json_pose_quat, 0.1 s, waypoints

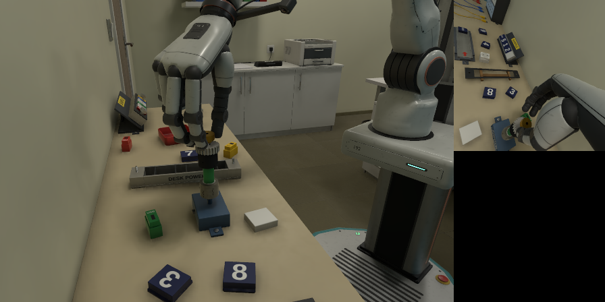R 701 -69 182, -1 0 -100, 95 32 -1, 36, tips 24 36 177, 34 93 178, 9 93 178, -14 57 94, -30 55 84. Camera 982 350 366, -57 -72 -40, -78 62 -1
{"arm": {"position": [0.701, -0.069, 0.182], "rotation": [0.003, -0.585, -0.811, 0.003], "gripper": 0.036, "thumb": [0.024, 0.036, 0.177], "index": [0.034, 0.093, 0.178], "middle": [0.009, 0.093, 0.178], "ring": [-0.014, 0.057, 0.094], "little": [-0.030, 0.055, 0.084]}}

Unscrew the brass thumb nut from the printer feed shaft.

{"arm": {"position": [0.691, -0.075, 0.186], "rotation": [0.000, -0.585, -0.811, 0.000], "gripper": 0.031, "thumb": [0.019, 0.042, 0.176], "middle": [0.009, 0.094, 0.178]}}
